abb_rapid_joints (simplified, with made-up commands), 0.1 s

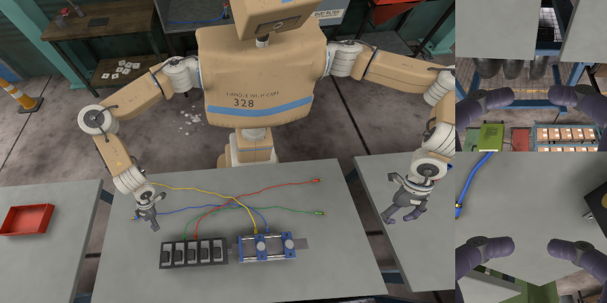R joints 90 61 -117 95 -54 -23 79, 426 -487 98, 30 -22 -93, 72 69 6, 28, tips 0 -23 130, 0 22 131. L joints 101 51 -97 93 -73 -13 47, 520 381 257, 44 5 -90, -11 99 0, 29, tips 0 23 130, 0 -22 131. Torso joints 521. Base. Camera 621 -125 963, -51 -2 -86, 7 100 -6
T_ROB_R: MoveAbsJ [90.1,60.5,-117.3,95.3,-54.3,-23.5,79.0], v10, fine, tool0;
T_ROB_R: g_MoveTo 28.0;
T_ROB_R: Set_thumb [0.0,-22.7,130.1];
T_ROB_R: Set_index [0.0,21.9,130.5];
T_ROB_L: MoveAbsJ [101.4,51.1,-97.1,93.4,-73.2,-13.1,47.3], v10, fine, tool0;
T_ROB_L: g_MoveTo 28.8;
T_ROB_L: Set_thumb [0.0,22.9,130.5];
T_ROB_L: Set_index [0.0,-22.5,130.8];
Set_torso [521.4];
Set_base [0.0,0.0,0.0];

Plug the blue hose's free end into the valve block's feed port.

T_ROB_R: MoveAbsJ [89.5,60.7,-117.2,95.0,-55.5,-24.5,82.6], v30, fine, tool0;
T_ROB_R: g_MoveTo 27.5;
T_ROB_R: Set_thumb [0.0,-22.6,130.2];
T_ROB_R: Set_index [0.0,22.2,130.4];
T_ROB_L: g_MoveTo 28.7;
T_ROB_L: Set_thumb [0.0,23.2,130.7];
T_ROB_L: Set_index [0.0,-22.6,130.7];
Set_base [0.0,-0.1,0.0];
